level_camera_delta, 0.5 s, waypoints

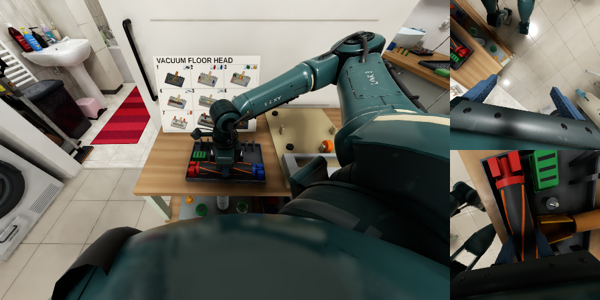R 3 418 291, 2 100 1, 4 -1 100, 38. L -357 138 83, 0 100 0, -82 0 -57, 110. Base. Head -34 49. Camera 1301, 0 75 66, 100 0 0

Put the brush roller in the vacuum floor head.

R501506500500500503491 L500500500 B500500500 E500500
